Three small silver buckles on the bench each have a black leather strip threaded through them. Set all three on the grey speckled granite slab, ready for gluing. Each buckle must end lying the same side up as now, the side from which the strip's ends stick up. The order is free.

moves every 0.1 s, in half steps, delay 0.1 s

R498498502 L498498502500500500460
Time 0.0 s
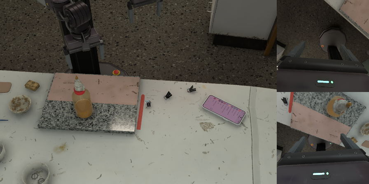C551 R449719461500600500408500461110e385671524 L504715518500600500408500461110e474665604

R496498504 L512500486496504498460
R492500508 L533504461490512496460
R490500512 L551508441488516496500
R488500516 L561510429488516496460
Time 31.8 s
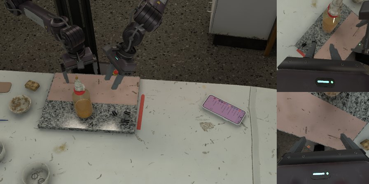C551 R439752473500600500408500461110e374704535 L471731445459588475448500586043e530668530

hold
hold
hold
hold
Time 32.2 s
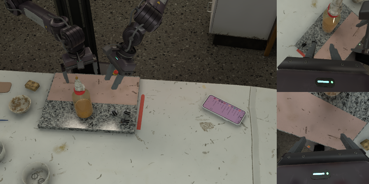C551 R439752473500600500408500461110e374704535 L471731445459587475448500586043e530668530

hold
hold
hold
hold
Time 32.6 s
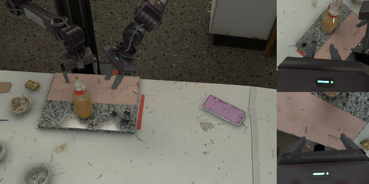C551 R439752473500600500408500461110e374704535 L471731445459587475448500586043e530668530

done
